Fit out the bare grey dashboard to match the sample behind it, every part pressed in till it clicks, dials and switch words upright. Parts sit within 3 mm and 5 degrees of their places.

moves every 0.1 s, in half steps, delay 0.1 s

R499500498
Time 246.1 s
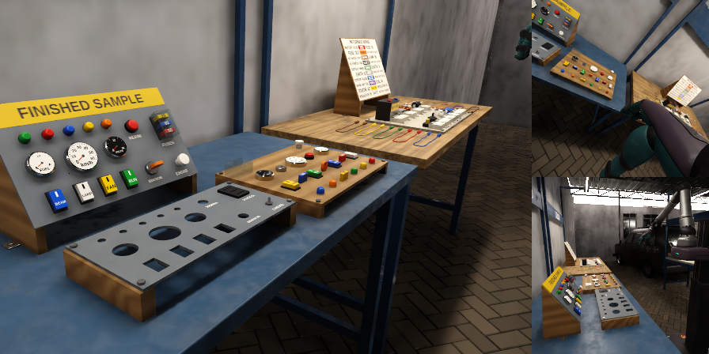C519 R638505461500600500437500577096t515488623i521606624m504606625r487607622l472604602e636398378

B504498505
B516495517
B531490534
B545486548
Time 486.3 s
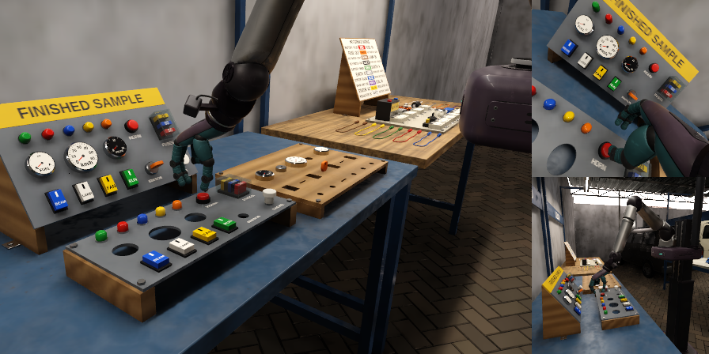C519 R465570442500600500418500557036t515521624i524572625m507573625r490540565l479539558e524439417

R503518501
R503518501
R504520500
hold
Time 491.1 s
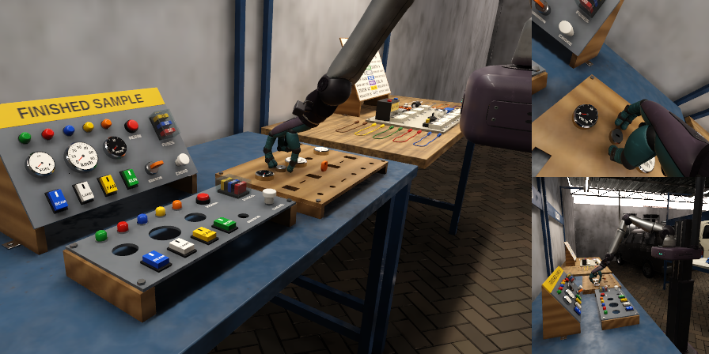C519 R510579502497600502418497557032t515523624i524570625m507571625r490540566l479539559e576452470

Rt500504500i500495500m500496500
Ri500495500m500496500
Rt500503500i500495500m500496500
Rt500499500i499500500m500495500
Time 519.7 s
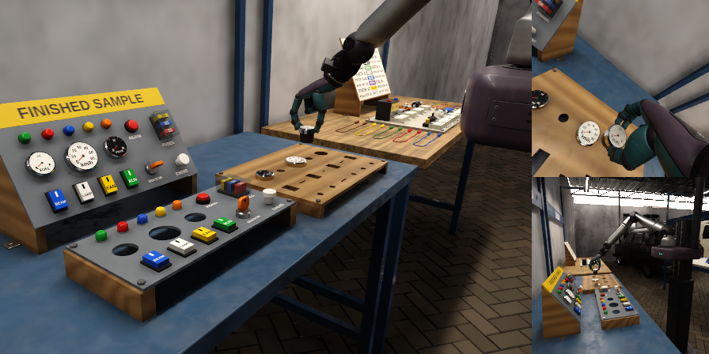C519 R524558518500600501418499558038t515520624i525573625m506574625r490542556l478542552e594440467

R425496365
R424498366497500499500
R424498366t503526493l500500499
R424498367
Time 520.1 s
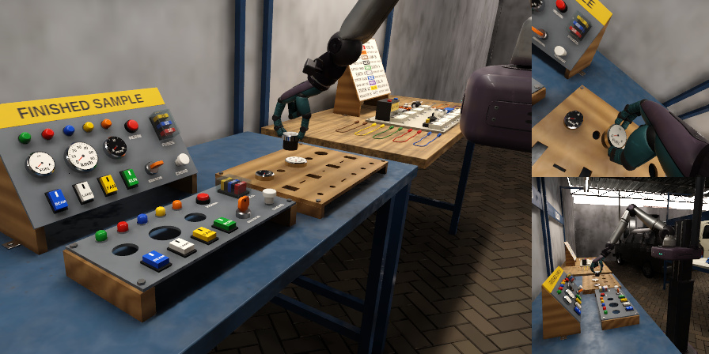C519 R514558500500600500418500558038t515520624i525573625m506574625r490542556l478542552e579432461

R424498367
R424496367502500499500
R424496366
R424498366
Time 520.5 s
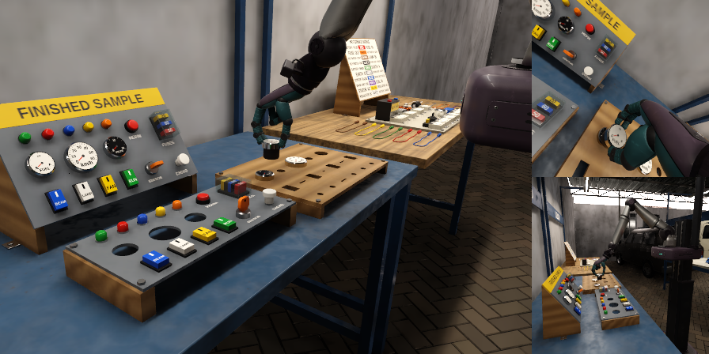C519 R500558477500600500418500558038t515520624i525573625m506574625r490542556l478542551e554426444

R424498367
R424498367
R424498367
R424498367e425502369
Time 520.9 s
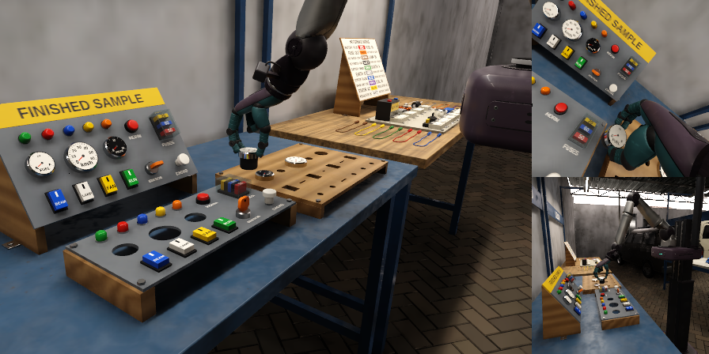C519 R488558457500600500418500558038t515520624i525573625m506574625r490542556l478542551e539424425

R424498367
R424498367
R424498367
R424498366
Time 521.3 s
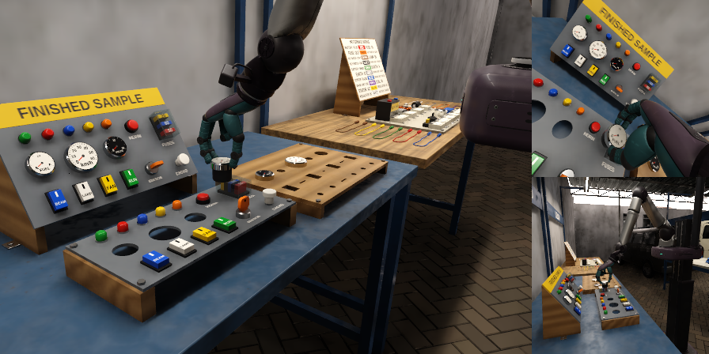C519 R477558439500600500418500558038t515520624i525573625m506574625r490542556l478542551e531425409

R426498367
R426498367
R424498367t504526493i497486497r500501500
R424498366
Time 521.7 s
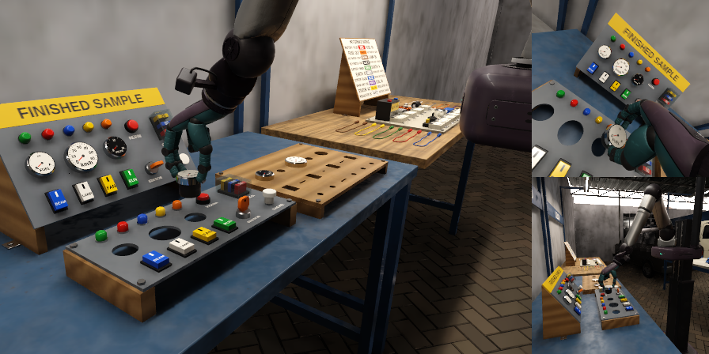C519 R464558416501600500418501558038t515520624i525573625m506574625r490542556l478542551e525431375

R422504366
R425510369
R440524393
R461538423
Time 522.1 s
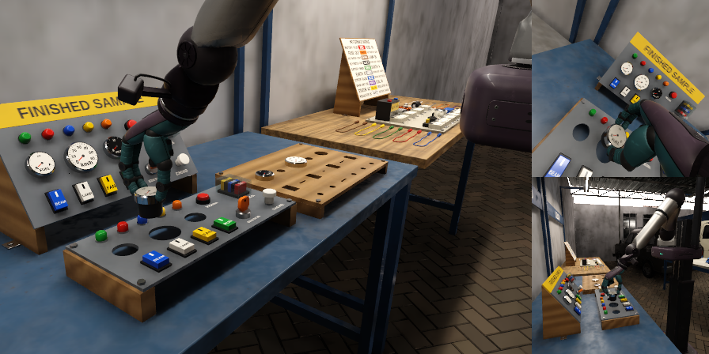C519 R451560396501600500418501558038t517520624i523574625m506573625r490543556l478542551e528447346

R481542458501500502500t501526493
R492536482
R499522494
hold
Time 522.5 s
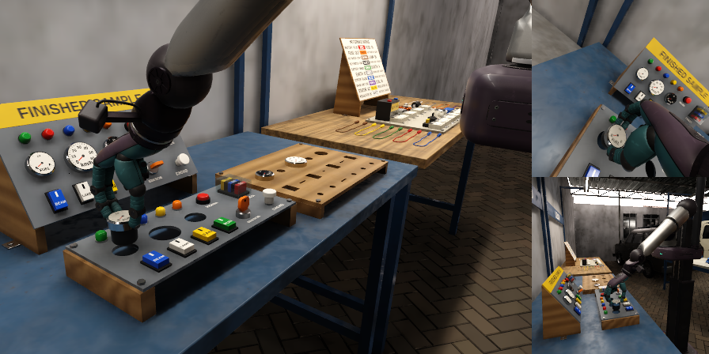C519 R447566389500600500418500558038t517520624i523574625m506573625r490543556l478542551e528456340

hold
R503500501
hold
hold
Rt500526493i499486497
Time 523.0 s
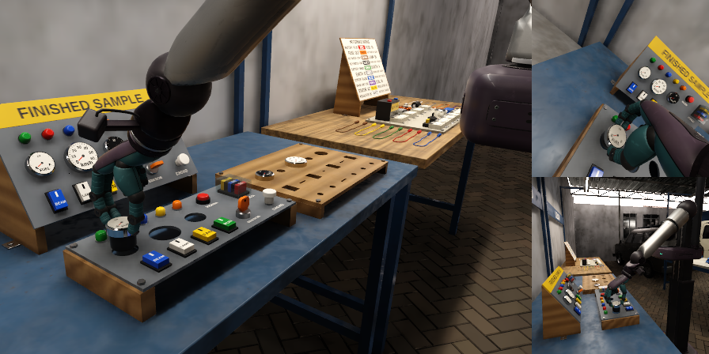C519 R447567389500600500418500558038t517520624i523574625m506573625r490543556l478542551e528456340

hold
hold
hold
hold
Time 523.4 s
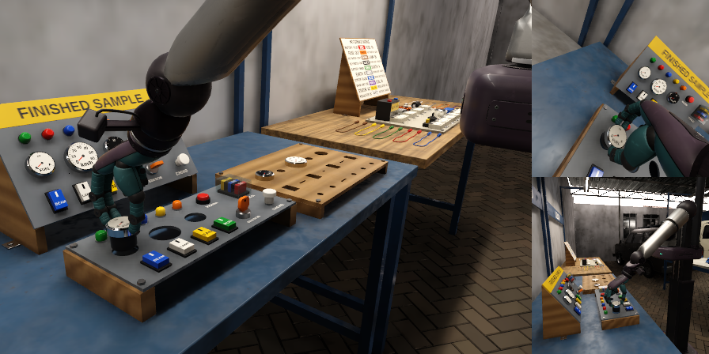C519 R447567389500600500418500558038t515520624i524573625m506573625r490543556l478542551e528456340

R506498504
hold
hold
hold
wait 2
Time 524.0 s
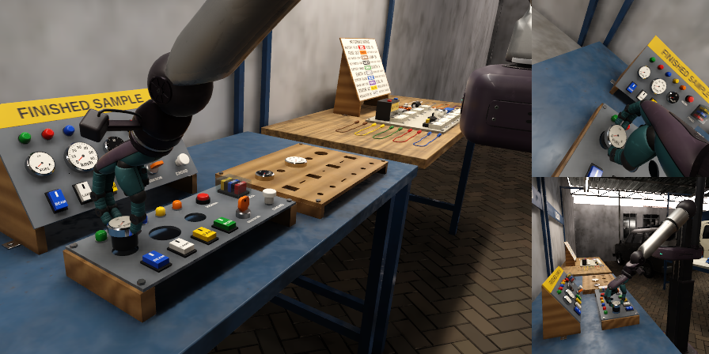C519 R447567389500600500418500558038t515520624i524573625m506573625r490543556l478542551e528456341

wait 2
R502502504503504501500
R501508502504508500500
R501514502505508502500
R502516499
hold
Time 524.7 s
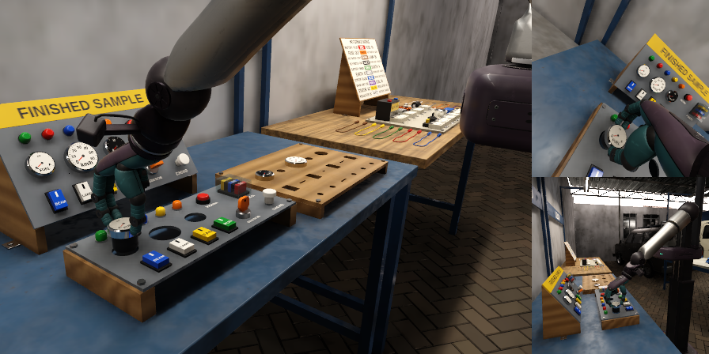C519 R447568389500600502420498560038t515520624i524573625m506573625r490543556l478542551e529461337

R503506501
hold
hold
R503510501
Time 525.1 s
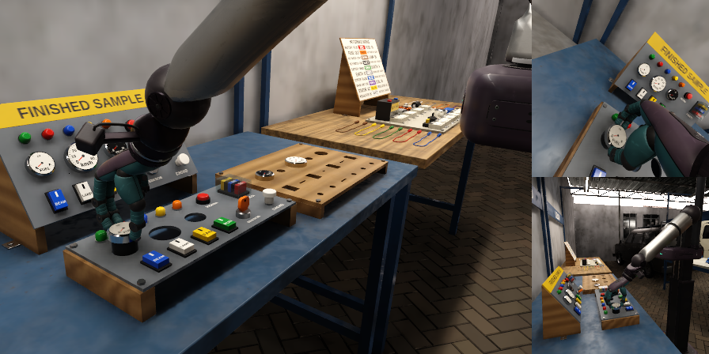C519 R447569389499600503421498561038t515520624i524573625m506573625r490543556l478542551e529462336

R503520501
R503526501
R503524501
R503516501
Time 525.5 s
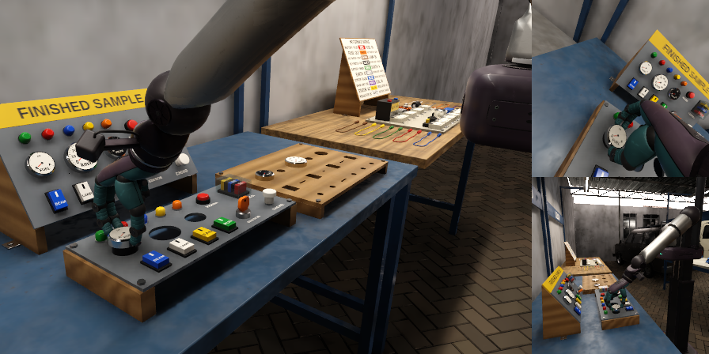C519 R447572389499600503421498561038t515520624i524573625m506573625r490543556l478542551e528464336

hold
hold
hold
hold
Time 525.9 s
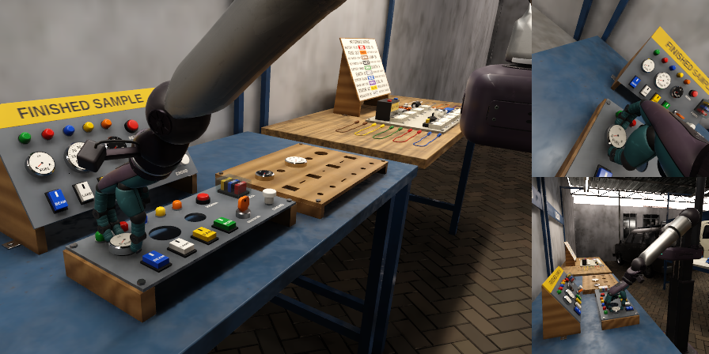C519 R447574389499600503421498561038t515520624i524573625m506573625r490543556l478542551e528466337

R503500501t501513498i499493499m500494499
R503502501t501500500i500499500m500499500
Rt500498500i500502500m500502500
R503498501t500496500i500504500m500504500
R503488501t500492500i500509500m500509500r500499502l500499501
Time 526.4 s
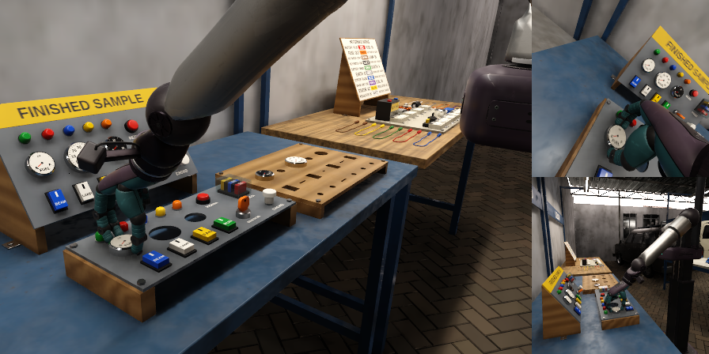C519 R447575389499600503421498561044t515516624i524575625m506576625r490543556l478542551e528466337

R503476501r500500504l501498505
R500470504t500496500i500504500m500504500r500499505l501499504
R493468508r500497505l501498504
R477476522502496505500t500501500r500497504l500499504
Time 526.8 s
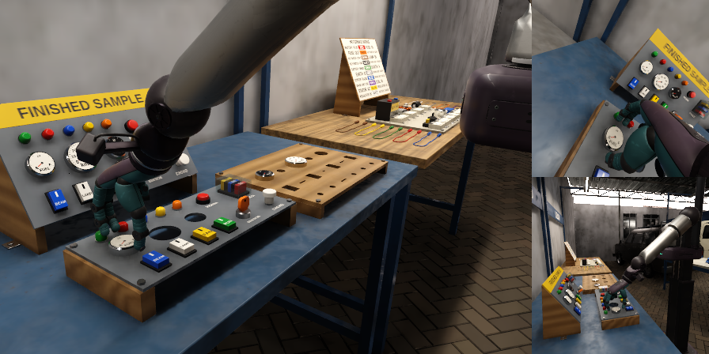C519 R447571390499600503421498561057t515510625i524582625m506582625r490541561l479540555e528464337

R464486532502492510500r500498503l500499504
R464494532502492510500r500500502
R472500526r500500502
R484504514
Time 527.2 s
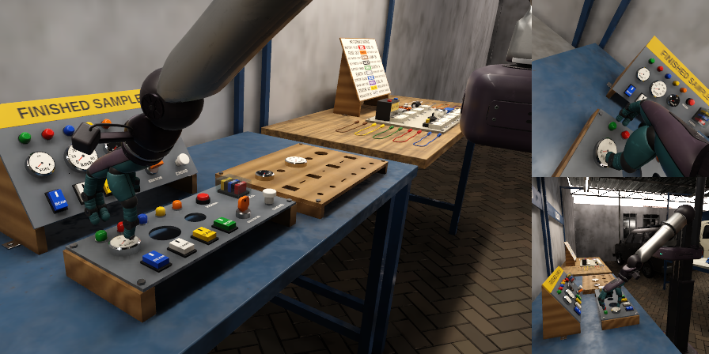C519 R442570394495600504419494558056t515511625i524582625m506582625r490540564l478539559e525462341

R494510505r500500501l501500501
R501516502
R503522501
R503524503
